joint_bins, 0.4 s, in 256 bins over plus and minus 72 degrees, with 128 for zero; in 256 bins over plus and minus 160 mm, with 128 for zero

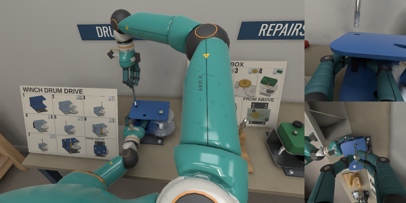R joints 117 48 -90 71 -69 89 -110, 563 -135 255, -1 -1 -100, 91 -41 -1, 5, tips 0 -11 144, 12 12 146, -12 10 146. L joints 39 -8 -46 76 -67 -50 168, 561 -136 74, 98 -17 -5, -17 -99 1, 12, tips 0 16 145, 12 -13 147, -12 -14 146. Torso joints 463. Base. Camera -11 -182 648, 75 -4 -66, -10 -99 -6

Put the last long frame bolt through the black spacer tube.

126 128 128 129 127 126 128 0 128 128 128 128 128 128 128 128 128 128 128 128 128 128 128 128 0 128 128 128 128 128 128 128 128 128 128 128 128 128
